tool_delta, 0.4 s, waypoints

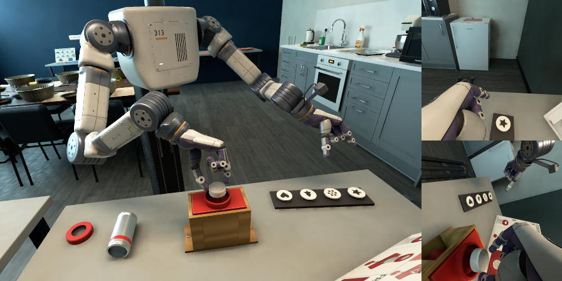R -7 328 424, 20 87 -44, 94 -5 34, 23, tips 15 20 125, 15 72 126, 6 43 74, -10 40 66, -21 39 59. L 366 340 569, 27 80 -54, -90 0 -44, 72, tips 15 12 123, 15 -106 124, 6 -43 74, -10 -40 66, -21 -39 60. Base. Camera 509, -3 46 89, 100 6 0

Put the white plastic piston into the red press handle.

R499500500508530518485t500509500i500489500m500500500r500500500l500501499 L500500500500500500499t500500500i500500500m500500500r500500500l501500500 B500500500
